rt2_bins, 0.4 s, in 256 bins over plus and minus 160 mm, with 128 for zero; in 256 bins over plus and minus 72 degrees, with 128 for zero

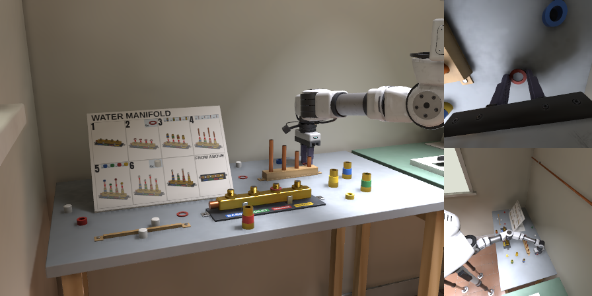R 789 -384 834, 0 -1 -100, 88 -47 0, 32. Base. Camera -32 1021 1292, 65 -72 -24, -75 -66 -2

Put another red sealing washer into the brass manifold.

0 100 150 174 128 128 126 254 128 128 128
